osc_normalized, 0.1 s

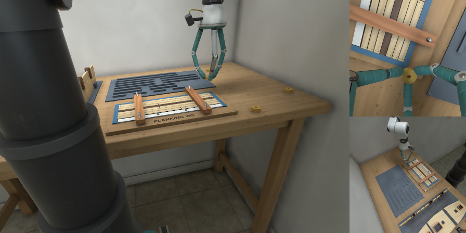R 305 -366 891, 0 0 -100, 98 -19 0, 19, tips 0 -14 199, 15 9 200, -14 9 199. Base. Camera -242 -130 1070, 86 -17 -49, -23 -97 -6

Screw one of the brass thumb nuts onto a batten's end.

[0.027, 0.099, -0.005, -0.001, 0.001, 0.218, 0.95, 0.000, 0.000, 0.000, 0.000, 0.000, 0.000, 0.000, 0.000, 0.000, 0.000, 0.000, 0.000]
